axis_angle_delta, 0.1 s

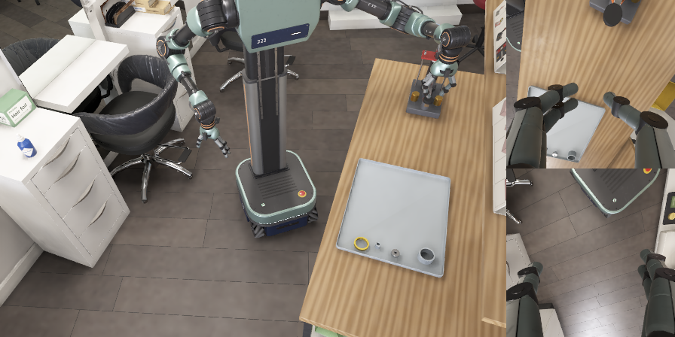R 158 -337 817, 0 0 -100, 64 77 0, 126, tips 0 -75 146, 12 74 147, -12 74 147. L 447 511 1115, 0 0 -100, 34 94 0, 33, tips 0 26 145, 12 -24 146, -12 -25 146. Base. Camera 1406 -433 2129, -63 14 -77, 29 96 -6

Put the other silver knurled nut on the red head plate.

right position: 0.0 -0.1 0.0; thumb: 0.0 0.0 0.0; index: 0.0 0.0 0.0; middle: 0.0 0.0 0.0
left position: 0.0 -0.1 0.0; rotation: 0.86 -0.50 0.01 0.1; gripper: 3.3; thumb: 0.0 0.0 0.0; index: 0.0 0.0 0.0; middle: 0.0 0.0 0.0
base: 5.5 -0.6 -6.8
